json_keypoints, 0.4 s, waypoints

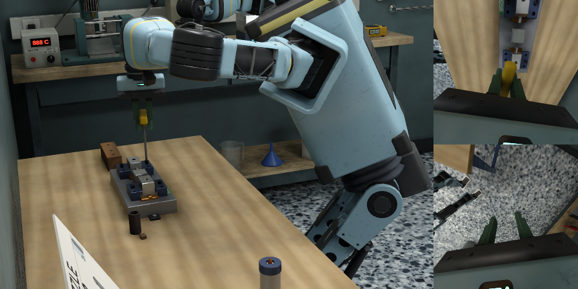R 441 -257 165, 0 -1 -100, 91 -42 0, 39. L 427 297 154, 0 0 -100, 94 35 0, 18. Base. Camera -73 1671 587, 21 -92 -32, -98 -21 -4
{"right": {"points": [441.1, -256.3, 285.2, 414.6, -244.6, 165.1, 467.8, -269.4, 165.3]}, "left": {"points": [426.1, 297.3, 274.4, 444.3, 303.6, 154.4, 409.0, 290.5, 154.3]}, "base": [0.0, 0.0, 0.000]}

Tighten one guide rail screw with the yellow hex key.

{"right": {"points": [441.0, -255.8, 284.7, 414.4, -244.0, 164.6, 467.7, -268.8, 164.8]}, "left": {"points": [426.0, 297.2, 272.4, 441.6, 290.6, 152.5, 412.2, 304.1, 152.3]}, "base": [0.0, 0.1, 0.000]}
